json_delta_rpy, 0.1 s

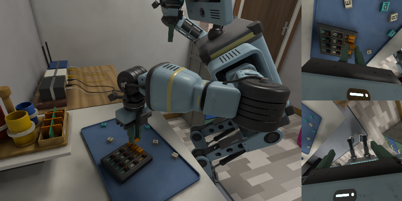R 364 36 325, 0 0 -100, 0 -100 0, 110. L 448 473 65, 0 1 -100, -59 -80 -1, 18. Base. Camera 341 932 467, 11 -87 -48, -99 -14 2

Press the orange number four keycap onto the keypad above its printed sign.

{"left": {"position": {"x": -10.6, "y": 9.0, "z": -2.3}, "grip": 0.09}}
